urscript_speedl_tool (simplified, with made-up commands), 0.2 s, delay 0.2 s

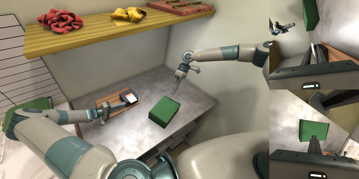R 262 617 593, -27 91 -32, -60 -42 -68, 0. L -92 713 559, 81 26 52, -22 97 -14, 24. Base. Camera 809, -1 70 71, 100 1 0

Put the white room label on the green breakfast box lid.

right: speedl(in_tool([0.000, 0.000, 0.000, 0.00, 0.00, 0.00]), a=5)
right: rq_move(253)
left: speedl(in_tool([0.001, -0.009, 0.084, 0.15, 0.01, -0.01]), a=5)
left: rq_move(207)
set_base([0.000, 0.000, 0.00])
